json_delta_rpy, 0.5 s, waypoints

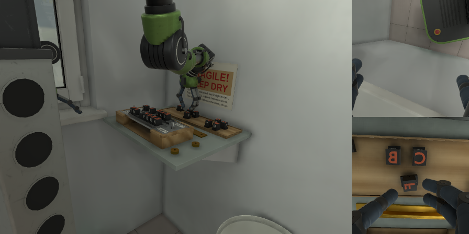R 543 -163 70, -1 -3 -100, -28 -96 4, 34, tips 0 -26 146, 12 25 147, -12 25 147. L 154 193 52, 32 -11 -94, -88 32 -34, 126, tips 0 75 145, 12 -74 147, -12 -74 147. Base. Camera -312 -472 309, 87 37 -31, 41 -91 4

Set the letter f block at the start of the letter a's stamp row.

{"right": {"position": {"x": -0.1, "y": 0.6, "z": -29.0}, "rotation": {"roll": 0.0, "pitch": 0.2, "yaw": 0.9}, "thumb": {"thumb_x": 0.0, "thumb_y": -0.1, "thumb_z": 0.0}, "index": {"index_x": 0.0, "index_y": 0.1, "index_z": -0.1}, "middle": {"middle_x": 0.0, "middle_y": 0.1, "middle_z": -0.1}}, "left": {"position": {"x": 0.1, "y": -0.1, "z": 0.0}}, "base": {"forward": 0.0, "left": 0.1, "turn_left": 0.0}}
